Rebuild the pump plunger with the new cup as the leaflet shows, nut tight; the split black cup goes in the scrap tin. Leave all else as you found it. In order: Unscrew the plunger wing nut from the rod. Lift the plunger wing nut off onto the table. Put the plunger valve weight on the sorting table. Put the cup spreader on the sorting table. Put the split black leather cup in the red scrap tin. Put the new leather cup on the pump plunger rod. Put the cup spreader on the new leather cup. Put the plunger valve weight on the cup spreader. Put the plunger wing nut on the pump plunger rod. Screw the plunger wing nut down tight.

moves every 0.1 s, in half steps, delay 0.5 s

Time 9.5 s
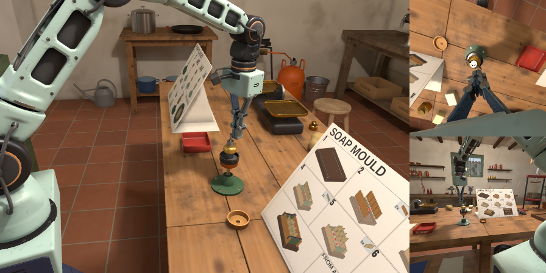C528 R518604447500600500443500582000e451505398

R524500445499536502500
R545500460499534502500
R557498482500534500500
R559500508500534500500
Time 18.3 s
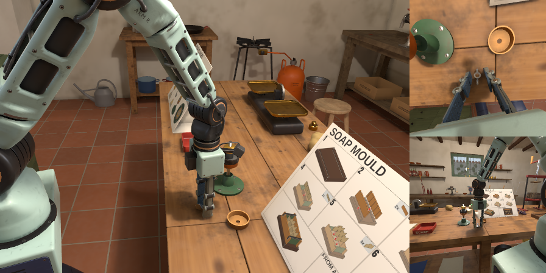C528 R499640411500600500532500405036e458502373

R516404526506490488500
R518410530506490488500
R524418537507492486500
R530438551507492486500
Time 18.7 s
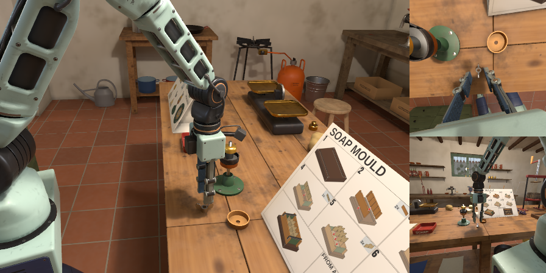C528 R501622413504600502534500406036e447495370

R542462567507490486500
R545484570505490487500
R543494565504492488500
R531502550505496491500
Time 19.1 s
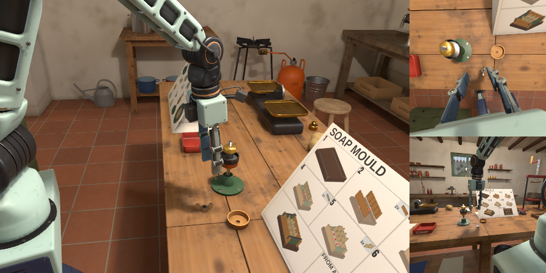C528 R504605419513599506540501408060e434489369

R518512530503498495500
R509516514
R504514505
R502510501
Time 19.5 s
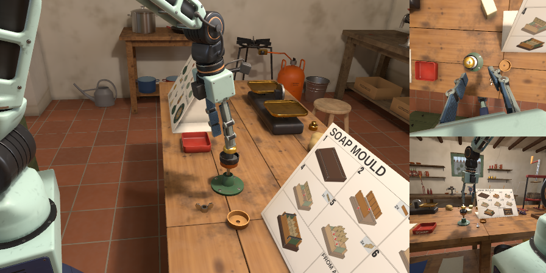C528 R514597434523597512547500411060e439492372

hold
R498502499
hold
hold
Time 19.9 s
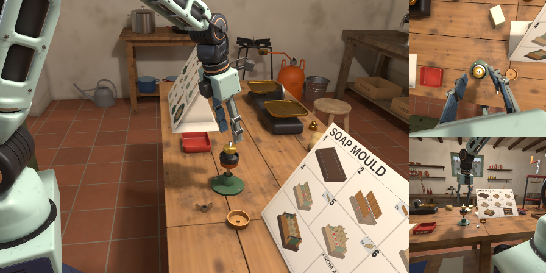C528 R517600439525596513547500412060e443493374

hold
R500512500
R500526500
R500534500
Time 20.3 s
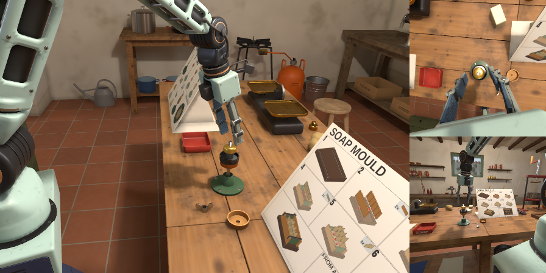C528 R516601438525596513547500412060e443493374

R500534500e508504511
R500526500
R500516500501500498460
R500508500501500498460
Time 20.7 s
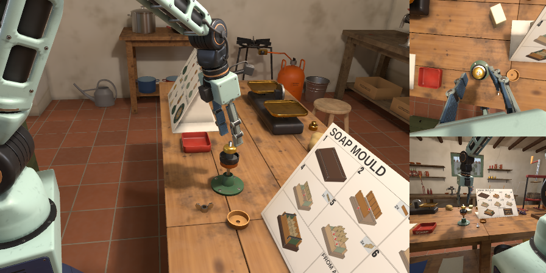C528 R517604439525596513547500412060e445494374

R500502500500500500460
R500500500500500500460
R500500500500500500462
hold
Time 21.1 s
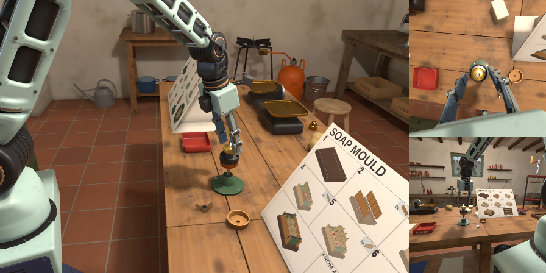C528 R517609438525596514547500412059e446495376

hold
hold
hold
R500486500
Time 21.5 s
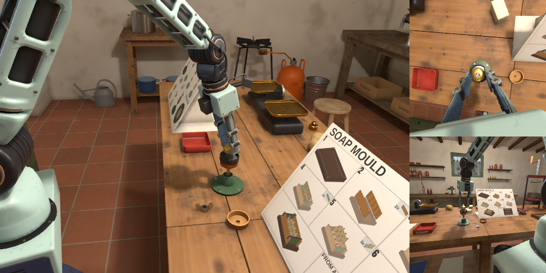C528 R517609438525596514547500412037e446495376

R500468500
R496446500
R491438500
R472448501499498502500
R450470501499496502500
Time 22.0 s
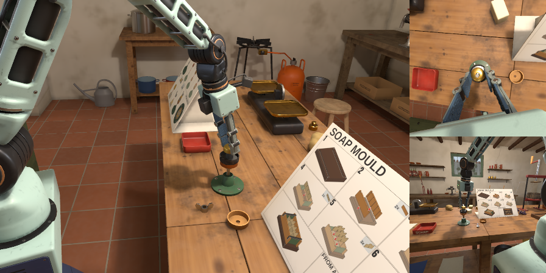C528 R516609438525596514547500412037e446495376

R425494502500492500500
R411512504500492500500
R419538501500492500500
R436564503499490502500
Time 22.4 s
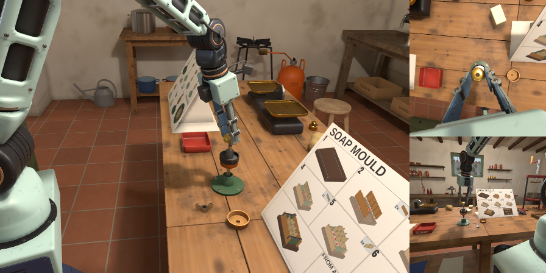C528 R514597439525596514548500412037e439492374

R454586501499490502500
R465596502500492500500
R470602502502492501500
R470600501500492500500
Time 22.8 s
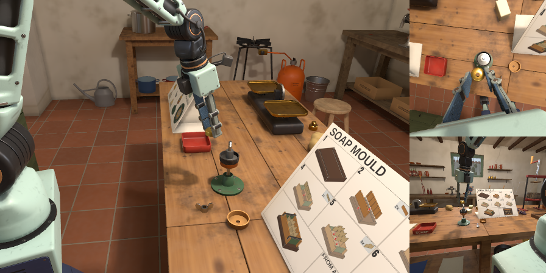C528 R498598439525596515552500415037e428488373

R475588501500492500500
R481572502500494500500
R491554500
R498540499
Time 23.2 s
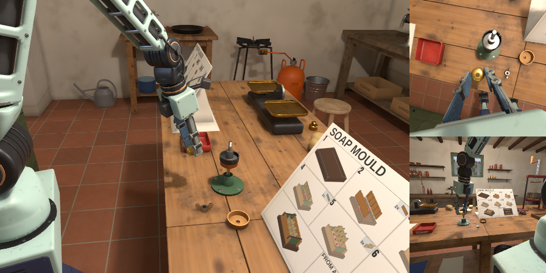C528 R489617439524596516558500418037e435491377

R501526498
R500514500
R500506500
hold
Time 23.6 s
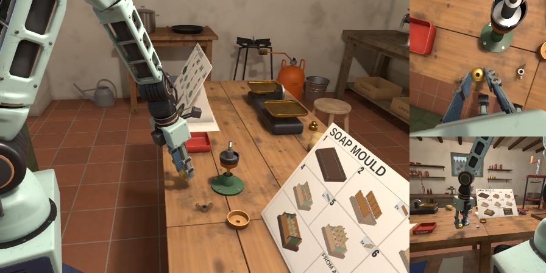C528 R484635440522596518562500421037e442495387

hold
R500502500500500500513
hold
hold
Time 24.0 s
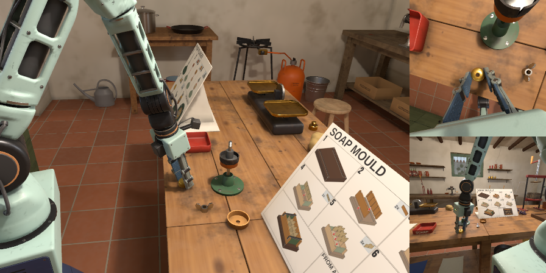C528 R484640440522596518562500421037e443497391

hold
R500498500
R500488500
R501472498
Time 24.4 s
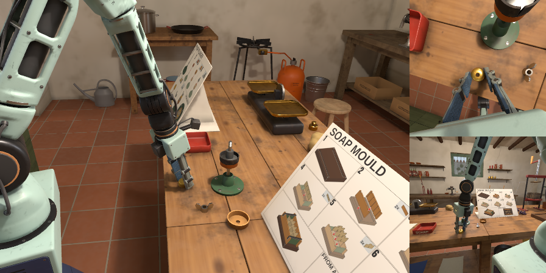C528 R484641440522596518562500421046e443497391

R504444500
R509422500500502500500
R519408498500506500500
R528404499500508500494
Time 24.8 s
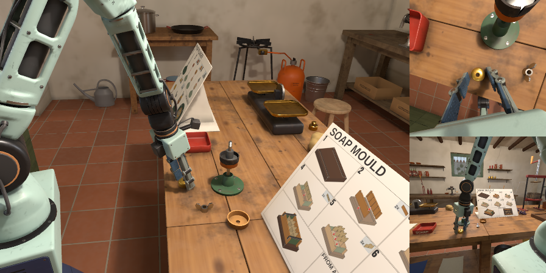C528 R484640440522596518562500421050e443497390

R534402499500508500500
R538406500500508500500
R549418501500510500500
R562436498502510501500
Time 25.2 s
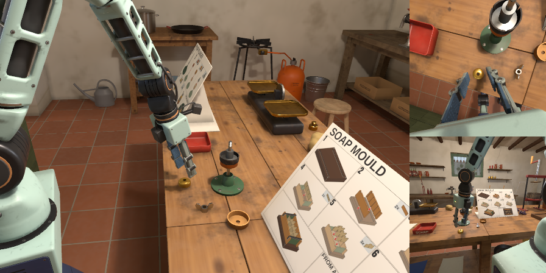C528 R487621439524596517559500420050e437491378

R580460498502510501500
R591482497501510498500e548518507
R580504498501508498500e550520512
R556520500501504498500
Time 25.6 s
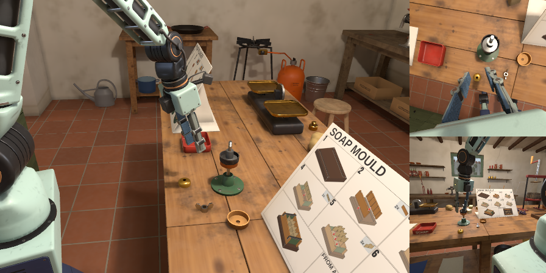C528 R495604439525596516555500416044e430488372

R532540499
R514556498499502497500
R504550500
R500538500
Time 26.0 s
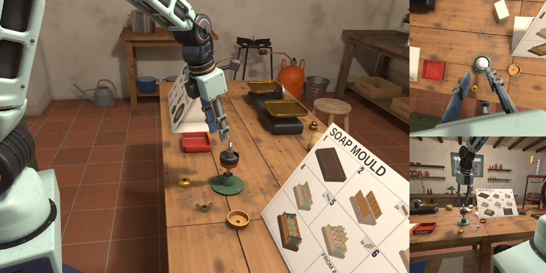C528 R513600439526596515548501413044e439492373

R498524499
R500514500500500500460
R499506502500500500460
R500502500500500500460
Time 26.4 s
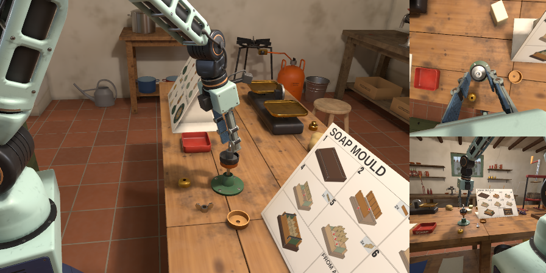C528 R517610439527595514548500412044e446495375

hold
hold
hold
hold
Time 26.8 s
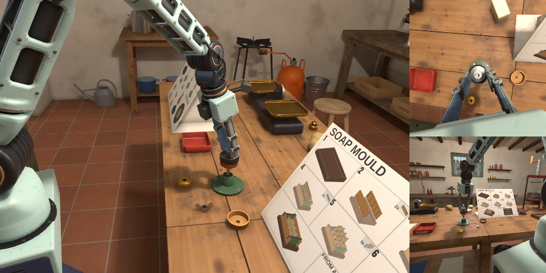C528 R517613439527595514547500412030e448496376

hold
hold
hold
R500486500
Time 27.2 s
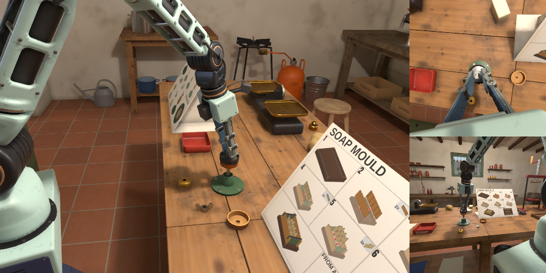C528 R517613438527595514548500412021e448496376

R500470500
R500446500
R500430500
R496426503
R492434507
R476454521502496501500
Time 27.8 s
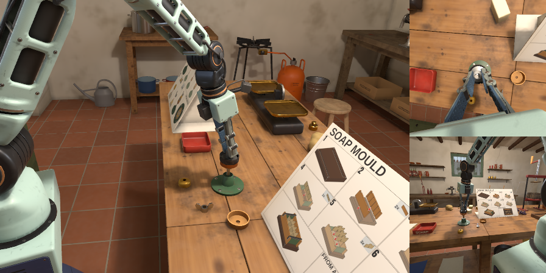C528 R517611438527595514547500412021e447495376

R459474535500494500500
R440496550500490500500
R432514557500488500500
R440538550500488500500
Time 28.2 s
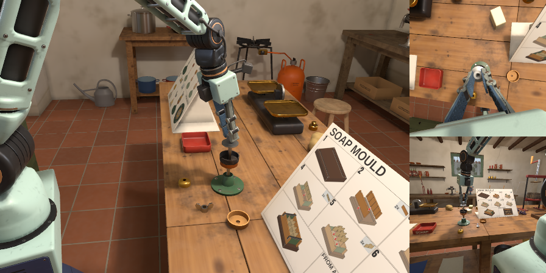C528 R516597439527595514547500412021e440492373

R452562541500488500500
R467586530502488501500
R476598521502486501500
R480600517500488500500
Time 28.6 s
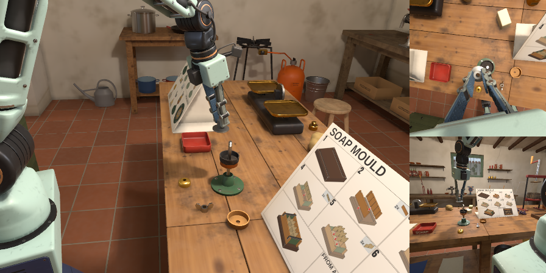C528 R506593448526595516552500415021e436490375

R480600517500488500500
R484588514500490500500
R488574510500494500500
R494554504
